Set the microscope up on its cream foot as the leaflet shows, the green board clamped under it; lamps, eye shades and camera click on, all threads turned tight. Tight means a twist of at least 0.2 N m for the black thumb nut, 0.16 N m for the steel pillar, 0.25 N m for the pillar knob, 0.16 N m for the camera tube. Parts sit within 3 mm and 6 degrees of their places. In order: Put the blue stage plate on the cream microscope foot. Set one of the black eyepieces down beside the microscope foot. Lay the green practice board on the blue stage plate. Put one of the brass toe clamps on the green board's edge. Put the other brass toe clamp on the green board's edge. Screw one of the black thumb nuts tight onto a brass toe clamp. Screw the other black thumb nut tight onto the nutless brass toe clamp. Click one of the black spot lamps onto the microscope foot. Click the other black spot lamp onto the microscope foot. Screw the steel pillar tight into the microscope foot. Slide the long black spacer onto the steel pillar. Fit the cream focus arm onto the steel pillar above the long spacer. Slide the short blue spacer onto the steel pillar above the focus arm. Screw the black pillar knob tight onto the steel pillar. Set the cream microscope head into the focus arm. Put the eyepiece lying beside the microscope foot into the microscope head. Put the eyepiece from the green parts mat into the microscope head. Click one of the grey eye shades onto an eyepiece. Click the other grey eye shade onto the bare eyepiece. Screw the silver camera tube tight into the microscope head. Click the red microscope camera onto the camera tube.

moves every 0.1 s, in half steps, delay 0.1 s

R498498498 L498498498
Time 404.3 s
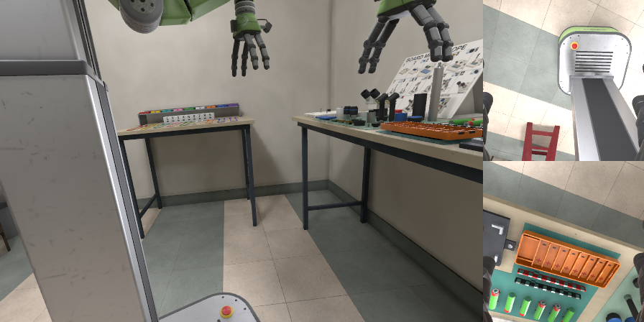C515 R583484376500600500456500590126t518426647i518574647m482574647r482426647e519437336 L506474437500600500544500410126t518574647i518426647m482426647r482574647e441437405

R498494498 L498494498
R498480498e500482500 L498480498e500482500
R498464498e500466500 L498464498e502466500
R500454500e502458502 L498456498e502458502
R498460498e502460502 L498460498e500460500
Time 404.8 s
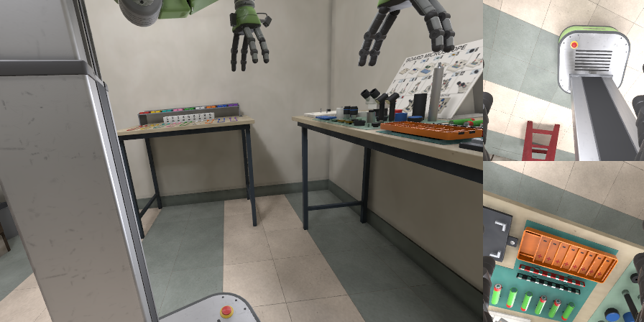C515 R583479376500600500456500590126t518426647i518574647m482574647r482426647e519433336 L506468437500600500544500410126t518574647i518426647m482426647r482574647e441432405

R498472498e500468500 L500472500e500470500
hold
hold
hold
L498498498
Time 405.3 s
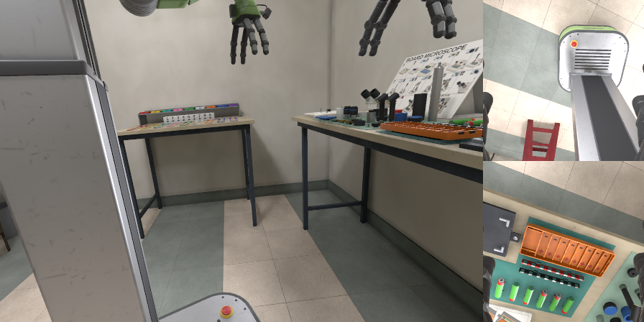C515 R583474376500600500456500590126t518426647i518574647m482574647r482426647e519426336 L506464437500600500544500410126t518574647i518426647m482426647r482574647e441426405

hold
R500494492500494500500 L493508495t500495500i500505500m500505500r500495500
R507486476500478500500 L485534487499500504500t500490500i500510500m500510500r500490500
R514478458500460500500 L475564478496502511500t500488500i500512500m500512500r500488500
R521472443498446500500 L465592470493502516500t500490500i500511500m500511500r500489500
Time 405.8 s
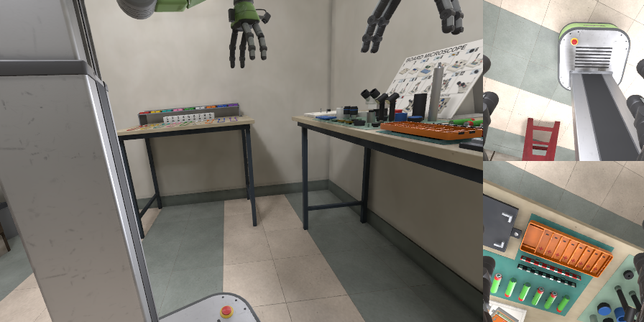C515 R585472371500600500443500582126t518426647i518574647m482574647r482426647e519424335 L503471435496600499543501410113t518565647i518435647m482435647r482565647e439430404

R525468434498438500500 L458610464493502516500t500493500i500511500m500511500r500489500
R527466431498434500500 L456616462493502516500t500495500i500511500m500511500r500489500
R525464430496432501500 L454616462493502516500t500495500i500511500m500511500r500489500
R525466432496434501500e506478491 L452614463491504516500t500494500i500511500m500511500r500489500e477550497
R525466432496434501500 L445612462491504518500t500493500i500511500m500511500r500489500
